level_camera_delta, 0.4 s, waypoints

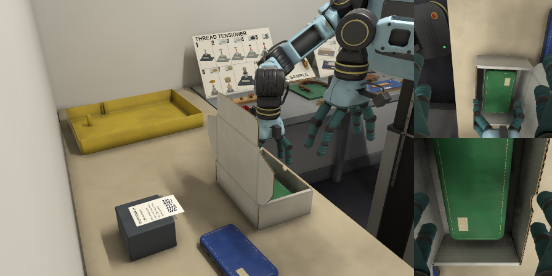R 141 499 835, -1 100 -1, 92 1 40, 105, tips 19 -61 131, 19 61 131, -19 61 131, -19 -61 131. L 266 349 670, 0 100 0, -90 0 -43, 112, tips 19 66 131, 19 -66 131, -19 -66 131, -19 66 131. Base. Camera 607, -1 45 89, 100 3 0

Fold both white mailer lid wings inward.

R501496501501500499500t500501500i500500500m500500500r500500500 L500500500 B500500500
